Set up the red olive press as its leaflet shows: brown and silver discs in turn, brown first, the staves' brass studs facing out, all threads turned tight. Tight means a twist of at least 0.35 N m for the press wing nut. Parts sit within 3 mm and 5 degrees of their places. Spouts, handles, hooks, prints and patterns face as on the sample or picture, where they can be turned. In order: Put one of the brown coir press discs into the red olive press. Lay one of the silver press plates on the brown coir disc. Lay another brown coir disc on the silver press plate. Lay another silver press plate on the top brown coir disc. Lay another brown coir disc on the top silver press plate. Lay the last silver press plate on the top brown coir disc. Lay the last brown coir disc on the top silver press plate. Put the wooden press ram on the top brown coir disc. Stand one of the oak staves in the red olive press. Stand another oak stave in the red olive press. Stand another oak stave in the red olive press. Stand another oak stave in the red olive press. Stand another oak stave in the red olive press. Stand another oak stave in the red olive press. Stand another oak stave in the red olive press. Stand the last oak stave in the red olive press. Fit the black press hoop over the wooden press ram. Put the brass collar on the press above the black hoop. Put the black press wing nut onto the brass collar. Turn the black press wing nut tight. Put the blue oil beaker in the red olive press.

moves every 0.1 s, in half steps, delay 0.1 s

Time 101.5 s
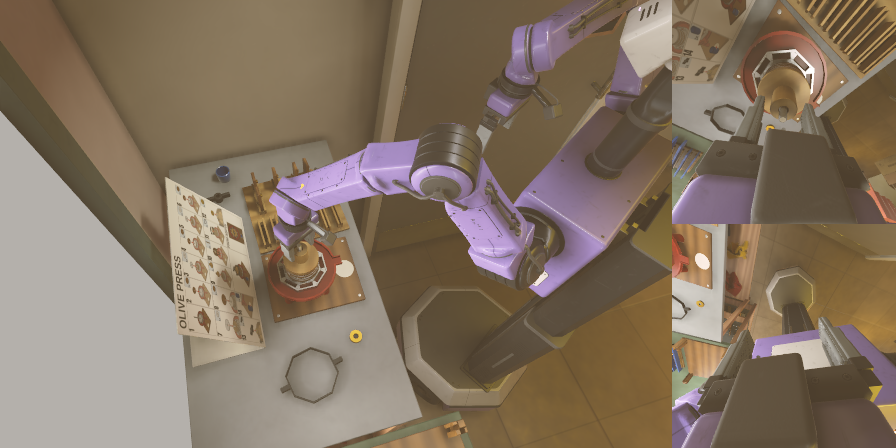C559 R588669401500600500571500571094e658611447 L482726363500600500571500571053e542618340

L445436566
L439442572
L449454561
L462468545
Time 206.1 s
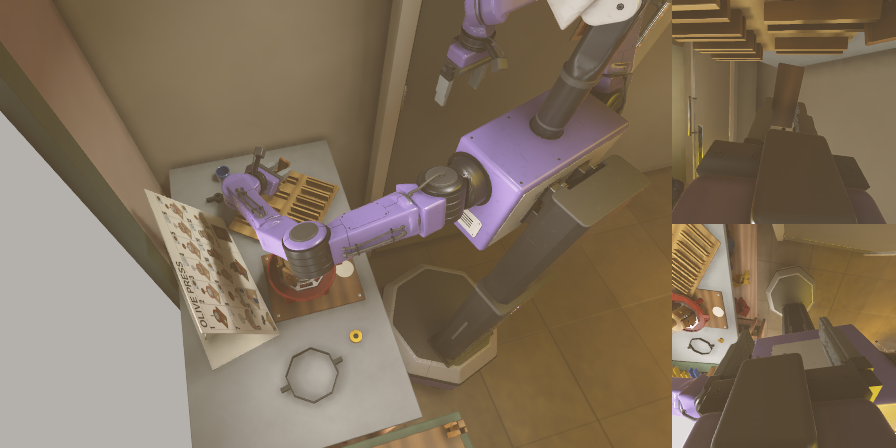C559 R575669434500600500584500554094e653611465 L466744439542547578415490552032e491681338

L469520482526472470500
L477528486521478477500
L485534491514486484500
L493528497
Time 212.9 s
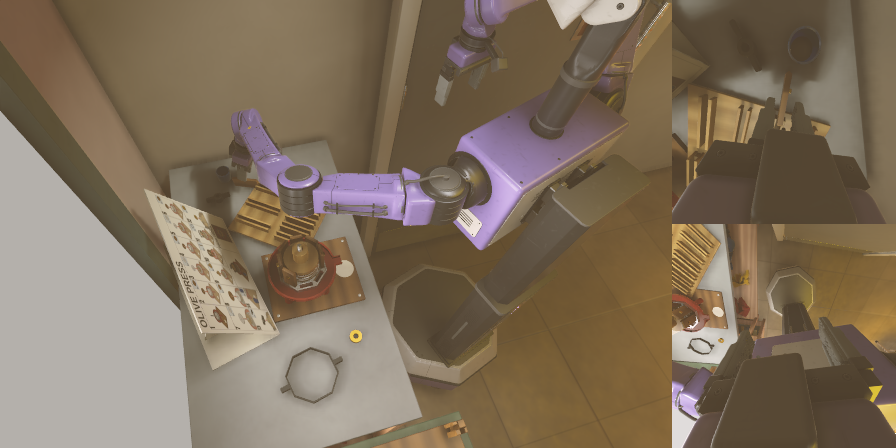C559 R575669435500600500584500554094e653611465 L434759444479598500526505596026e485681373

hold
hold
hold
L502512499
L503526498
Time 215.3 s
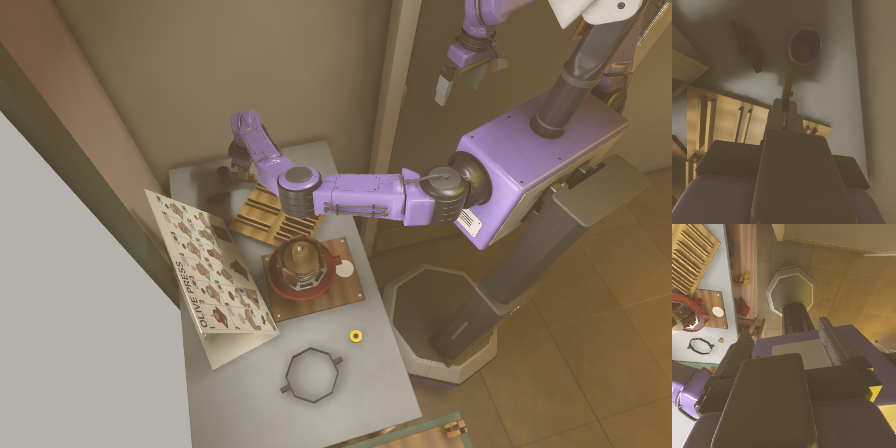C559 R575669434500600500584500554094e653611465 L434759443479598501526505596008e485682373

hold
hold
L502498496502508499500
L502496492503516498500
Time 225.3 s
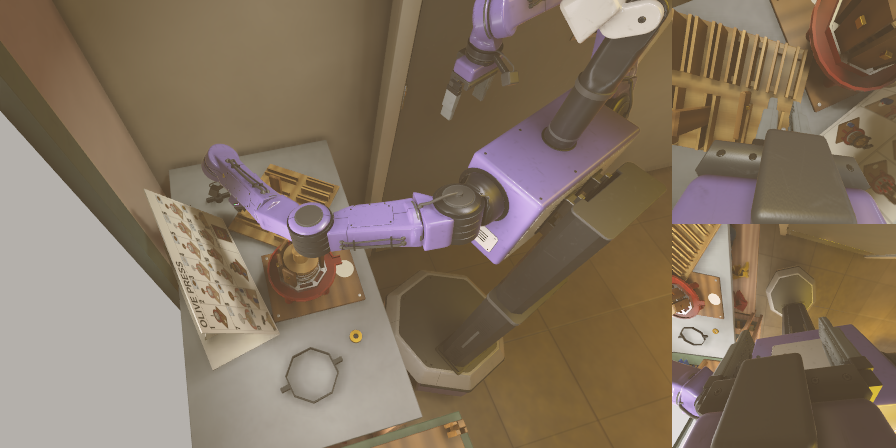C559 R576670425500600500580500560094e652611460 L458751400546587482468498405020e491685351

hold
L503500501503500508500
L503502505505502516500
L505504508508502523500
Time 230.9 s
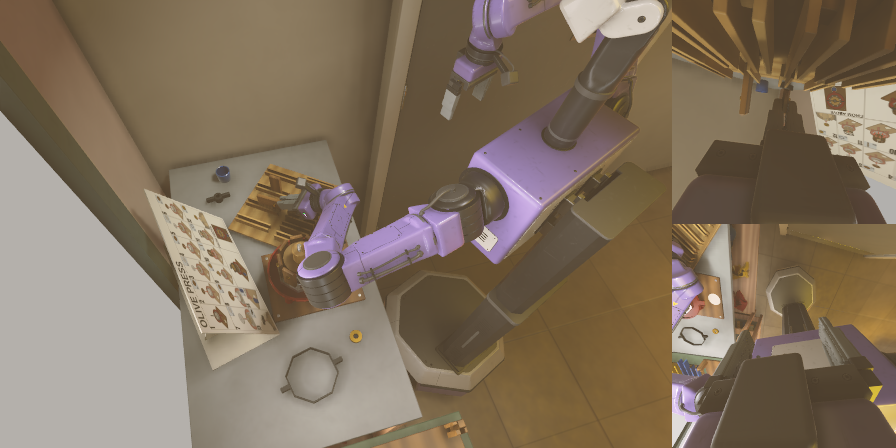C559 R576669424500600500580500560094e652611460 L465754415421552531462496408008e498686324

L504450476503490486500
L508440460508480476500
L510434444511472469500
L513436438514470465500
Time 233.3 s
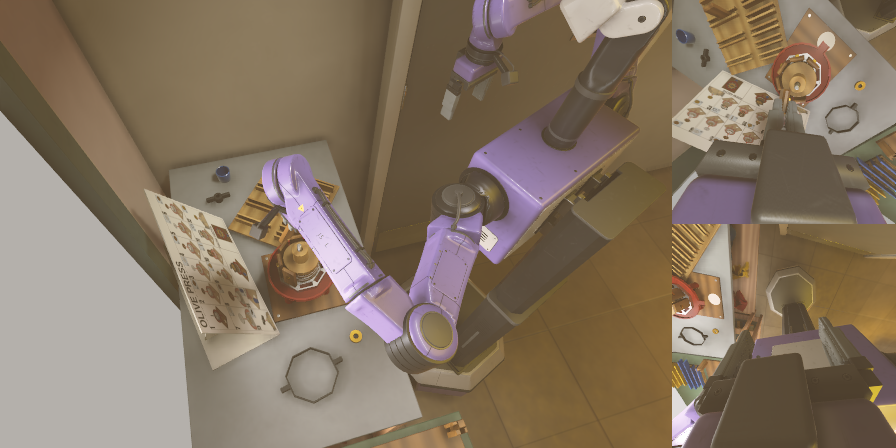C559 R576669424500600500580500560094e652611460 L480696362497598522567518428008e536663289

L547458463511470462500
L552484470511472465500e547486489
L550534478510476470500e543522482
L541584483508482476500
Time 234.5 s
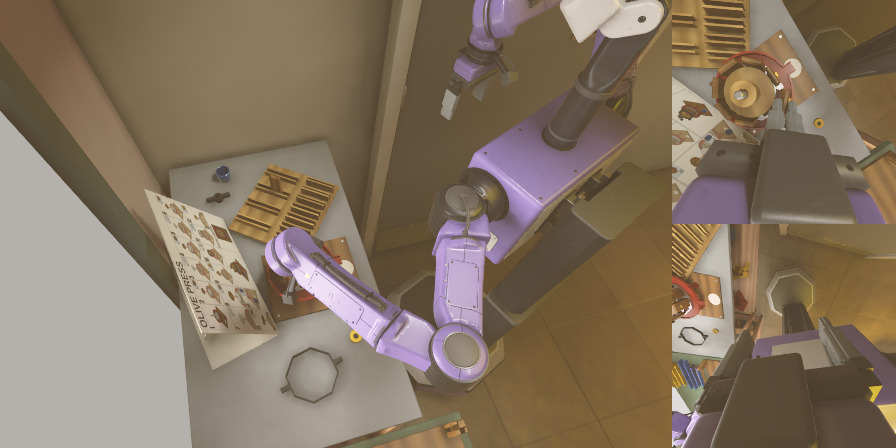C559 R576669424500600500580500560094e652611460 L494726353522591536586499450008e550673284

hold
hold
hold
hold
L494508502
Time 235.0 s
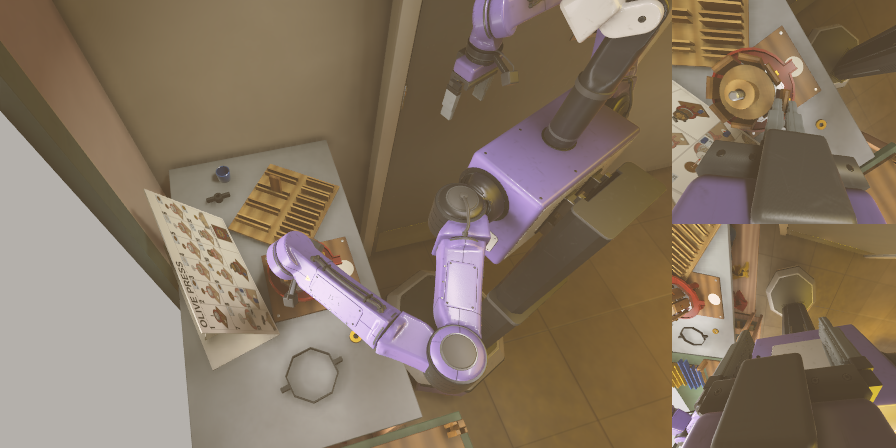C559 R576669424500600500580500560094e652611460 L494729353521591535586499450008e550674284

L490516504498500501500
L489524505
L493528504
L498530501
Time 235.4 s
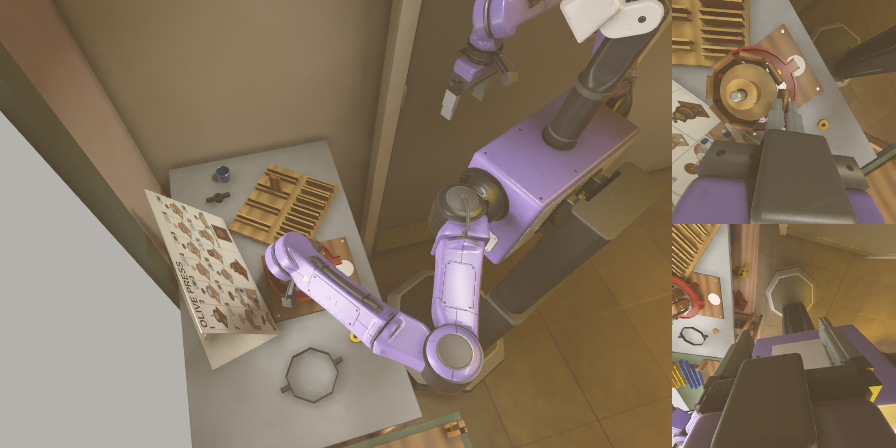C559 R576669424500600500580500560094e652611460 L493731353521591535586499450008e548674284

L500526500
L500518500
hold
hold
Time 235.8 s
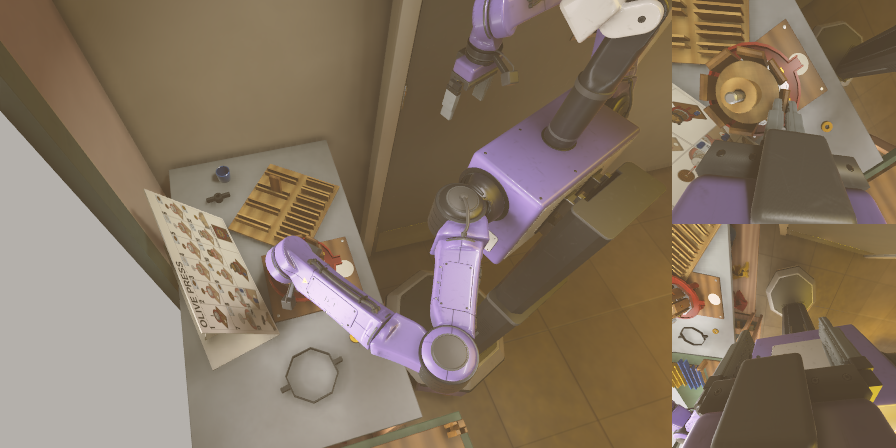C559 R576669424500600500580500560094e652611460 L492735353521591535586499450008e548675284

hold
L502500499500500500516
hold
hold
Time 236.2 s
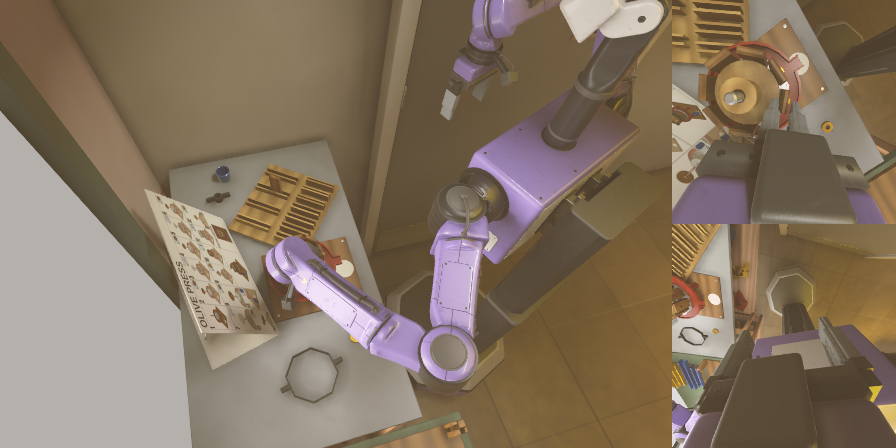C559 R576669424500600500580500560094e652611460 L492736353521591535586499450024e548676284

hold
hold
hold
L501480502
L499456503
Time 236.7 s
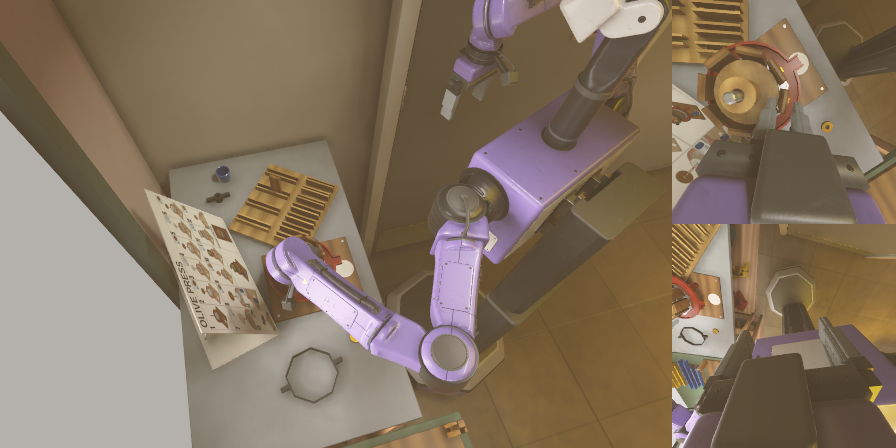C559 R576669424500600500580500560094e652611460 L492736353521591535586499450024e548676284

L491420513500494500500
L480398524500486500500
L465402546501472502500
L450426563503460501500
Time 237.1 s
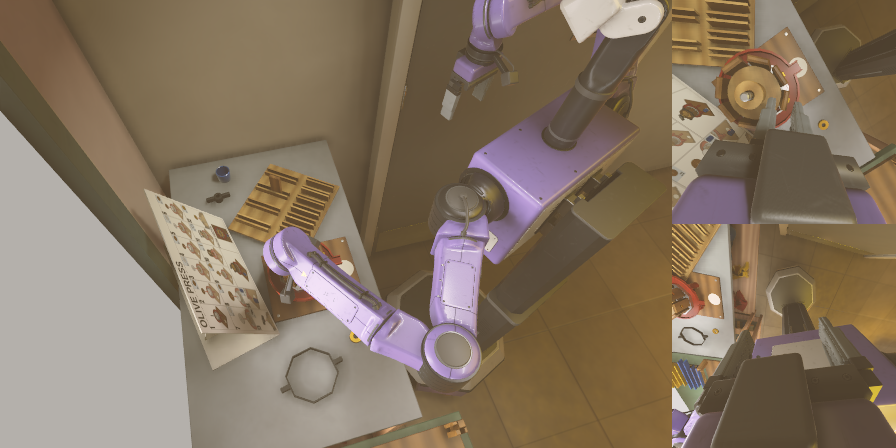C559 R576669424500600500580500560094e652611460 L491725355520592535588499452024e547672284

L441462575503454501500
L436488578503450501500
L436508578504450502500
L436518578504450502500
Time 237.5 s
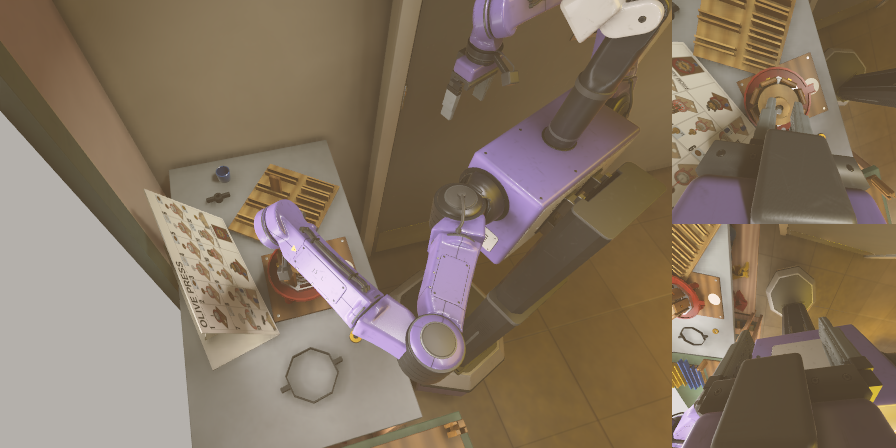C559 R576669424500600500580500560094e652611460 L482716366510591539597500475024e538669287

L438526577502450503500
L440530578502448503506
L446530579503448505500
L450530581503448505500
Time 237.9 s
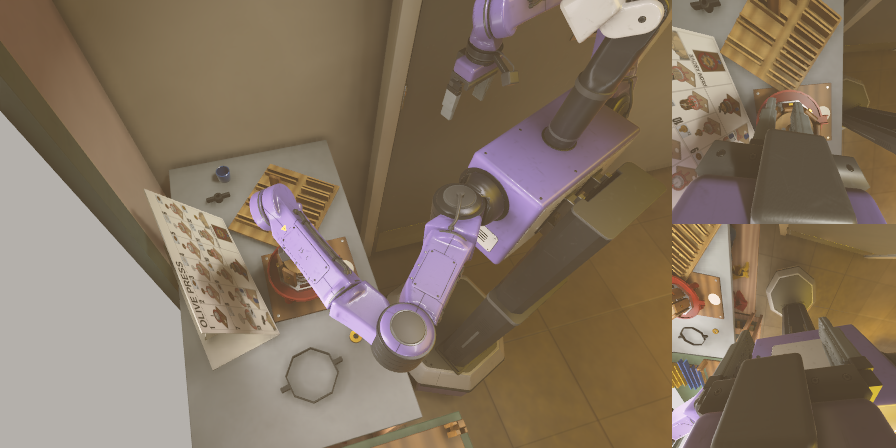C559 R576669424500600500580500560094e652611460 L472720379497591541600501504029e528669292

L455530583503450505500
L461530584502450503500
L466532585504450502500
L472532586504448502500
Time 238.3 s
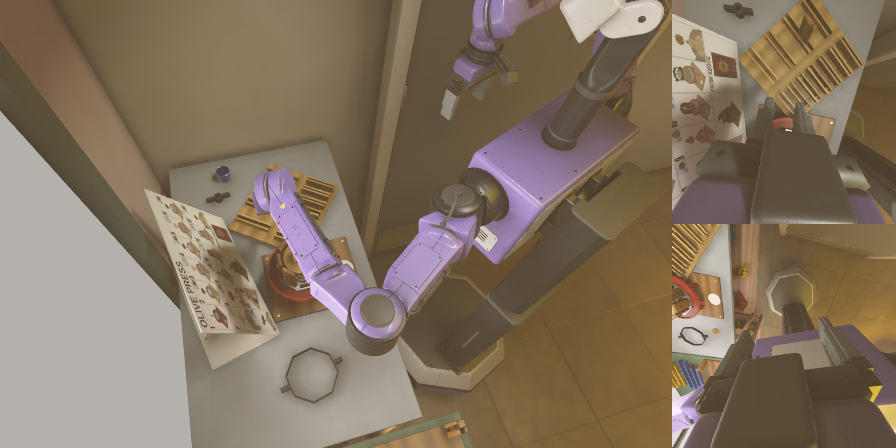C559 R576669424500600500580500560094e652611460 L464725392484590540594503533030e517670299

L478532589503448505500
L483530589503448505500
L487530591502450503500
L491532591502450503500
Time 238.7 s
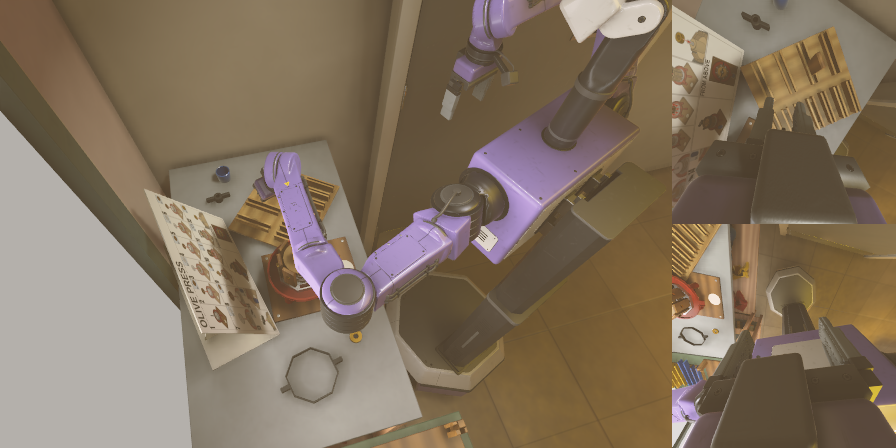C559 R576669424500600500580500560094e652611460 L460730407471589535581503559030e506674310

L494534591502450503500
L497536592502450503500
L496538590502450503500
L498540587502452503500e468542610
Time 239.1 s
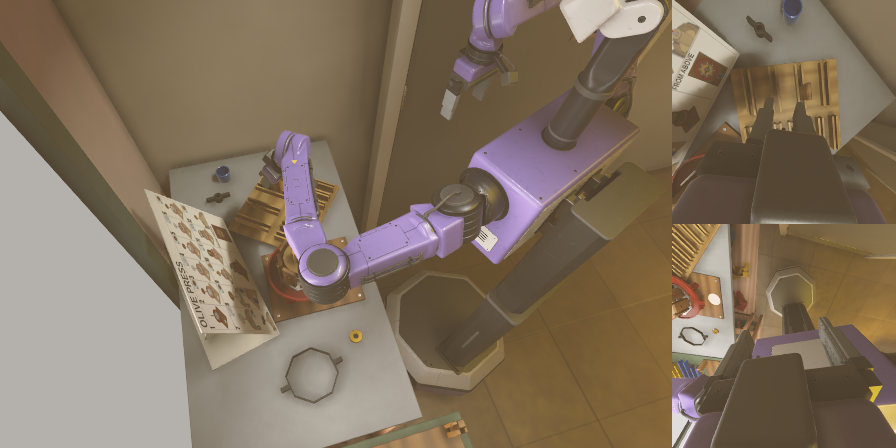C559 R576669424500600500580500560094e652611460 L458736422462589526560503580030e497680326

L498542565502464503500
L500540540502476503500
L499526517
hold
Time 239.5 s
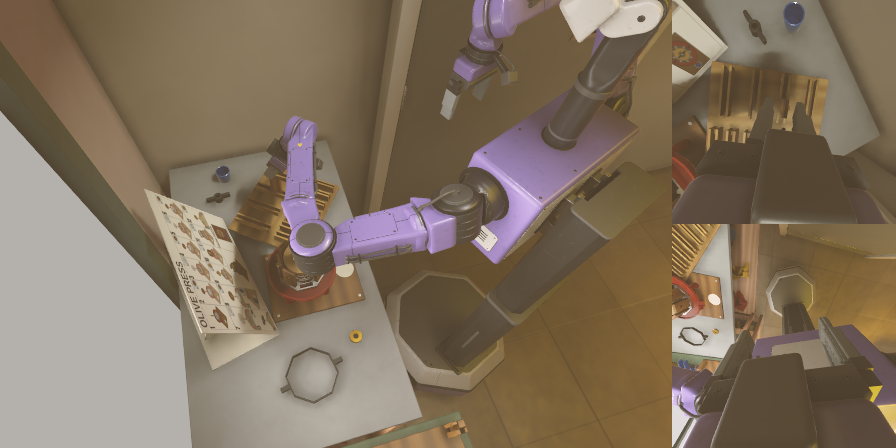C559 R576670424500600500580500560094e652611460 L458743434456588517540503591030e493686342

L500504500
hold
hold
hold
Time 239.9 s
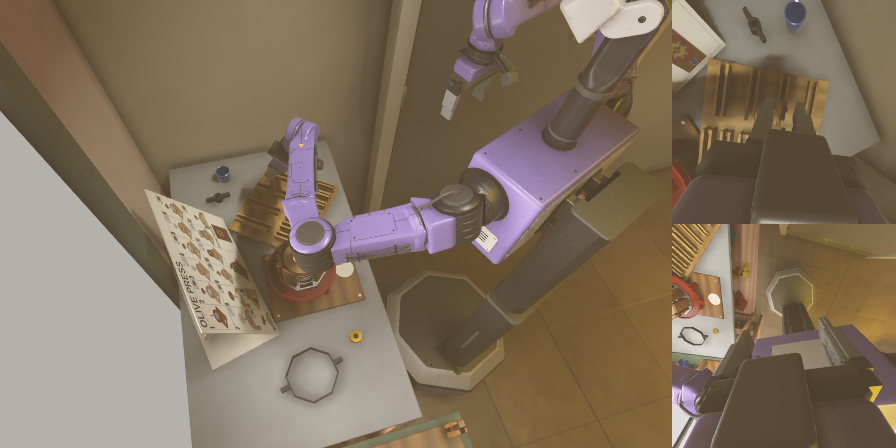C559 R576669424500600500580500560094e652611460 L458744435455588517539502592030e492687343

L503512501
L503524501
L503536501
L503538501
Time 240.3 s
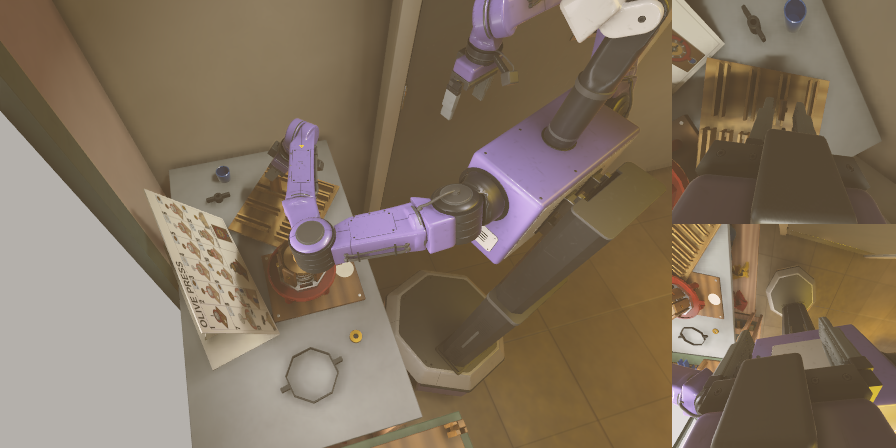C559 R576669424500600500580500560094e652611460 L458746435455588517539502592030e492687343

L503528501
hold
hold
L500500500500500500470
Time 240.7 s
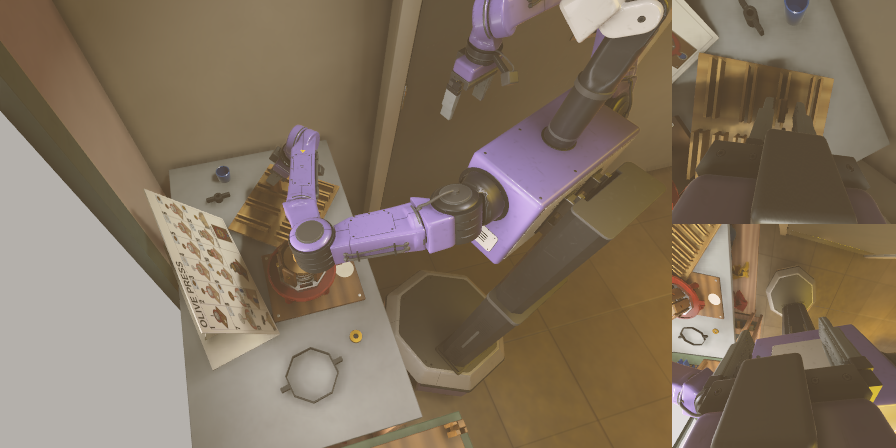C559 R576669424500600500580500560094e652611460 L458751435455588517539502592030e493688344

hold
hold
hold
hold
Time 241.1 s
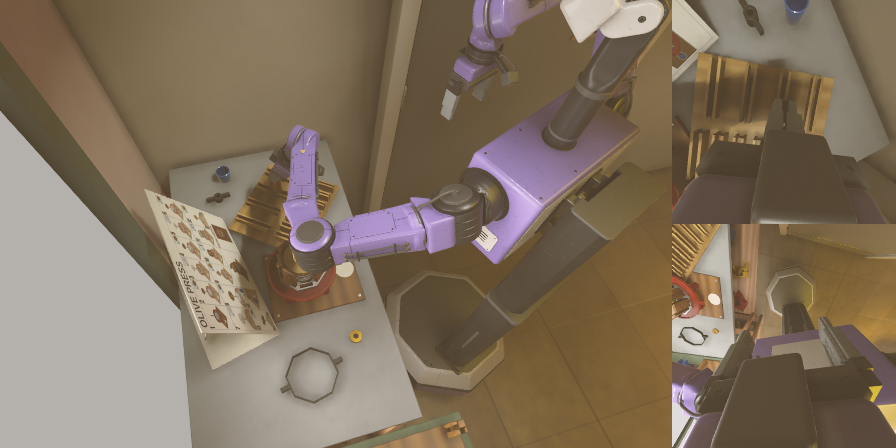C559 R576669424500600500580500560094e652611460 L458751435455588517539502592008e493688344

hold
L500484500
L500470500
L500458500
L501458502
L501468502
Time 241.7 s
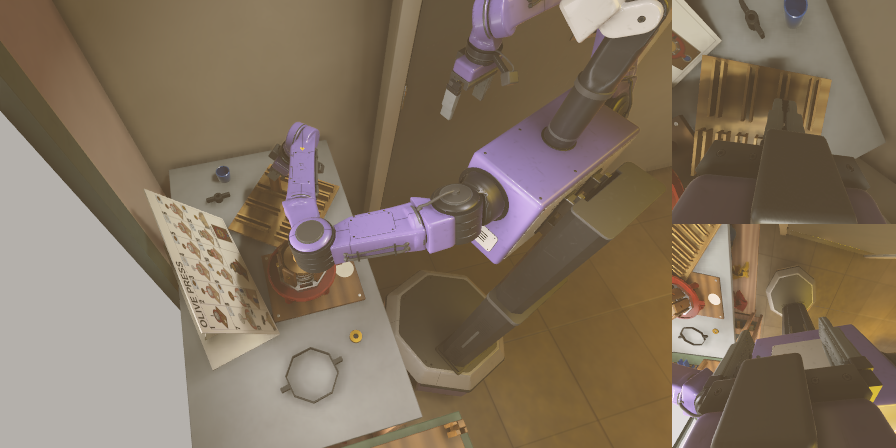C559 R576669424500600500580500560094e652611460 L458747435455588517539502592008e492687343

hold
hold
hold
hold
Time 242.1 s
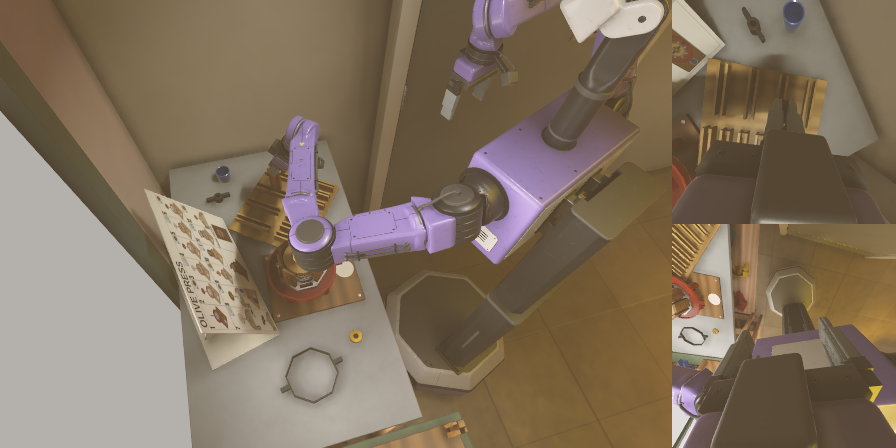C559 R576669424500600500580500560094e652611460 L458744435455588517539502592008e492686343

L500486500
L502474496500504500500
L510460482500516500500
L516454466499530498500
L525452453499542498500
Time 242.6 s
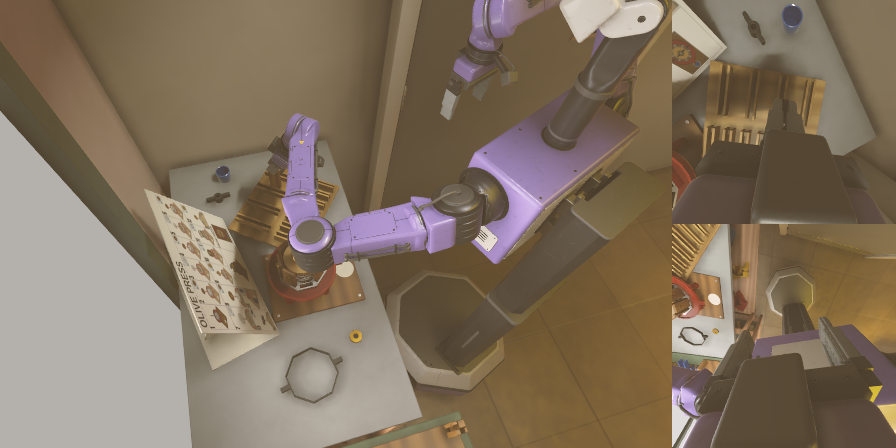C559 R576669424500600500580500560094e652611460 L459740435455588518541503591008e492685342

L526452448500546500500
L530456446502548499500
L530458446502548499500
L529458449501548497500
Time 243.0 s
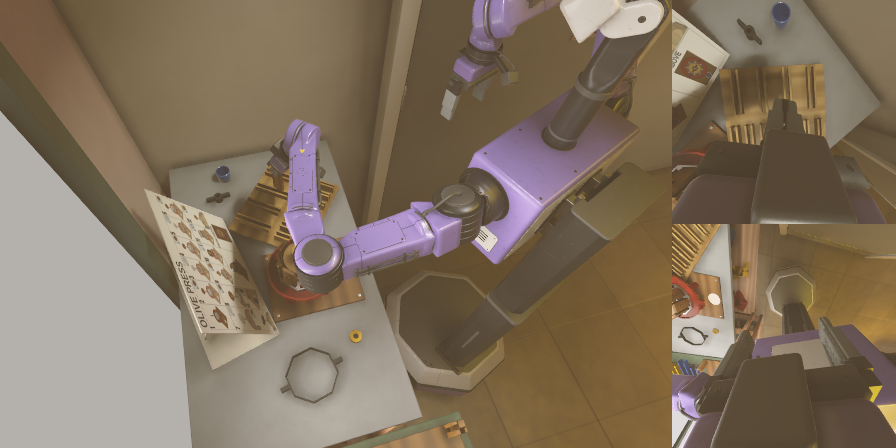C559 R576669424500600500580500560094e652611460 L463732426461588528562502578008e496680328

L528458447499548498500
L528458447499548498500
L530460446500548500500
L531460445502550499500e551474439
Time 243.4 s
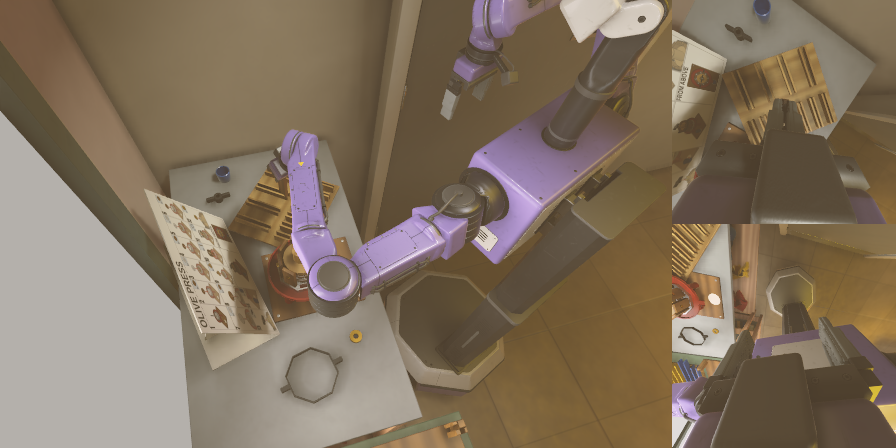C559 R576669424500600500580500560094e652611460 L468725417471588538582502558008e503675315

L531460445501550497500
L531462445501548497500
L531460445499548498500
L530460443500548500500
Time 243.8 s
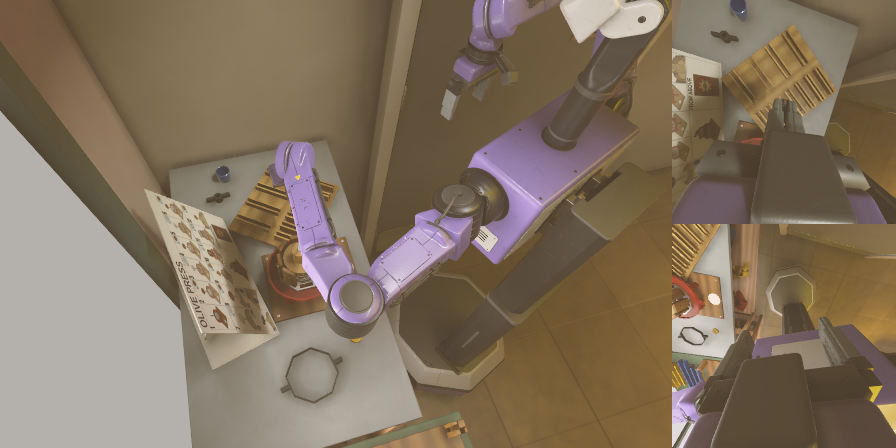C559 R576669424500600500580500560094e652611460 L473719408483588545595501533008e511672305

L530462443499550498500
L530462443501550497500
L530462443501550497500
L529462441502548499500
